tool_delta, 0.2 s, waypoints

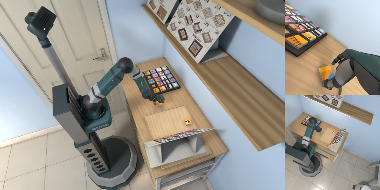R 76 1188 918, -2 99 12, 97 -1 25, 38, tips 15 10 125, 15 83 126, 7 44 74. Base. Camera 1227, -4 76 65, 100 6 0

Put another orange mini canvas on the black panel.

R502500499501473462501t500501500i500499500m500500500 B500500500
